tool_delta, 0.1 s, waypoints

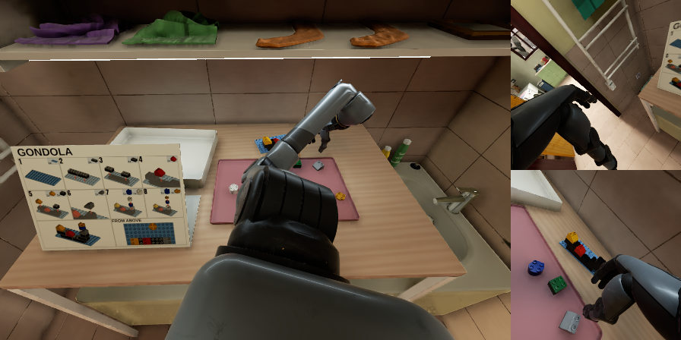R 233 498 645, -1 100 0, -44 -1 90, 43, tips 17 17 124, 26 76 125, 6 76 125, -13 40 66. L -507 246 -32, 0 100 0, 96 0 -27, 96, tips 17 13 122, 29 -106 123, 6 -107 125, -18 -107 121. Base. Head -75 45. Camera 595, 0 70 71, 100 0 0

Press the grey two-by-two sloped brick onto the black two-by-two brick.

R499478512501501502499t500500500i500500500m500500500r500500500 L500500500 B500500500 E502500
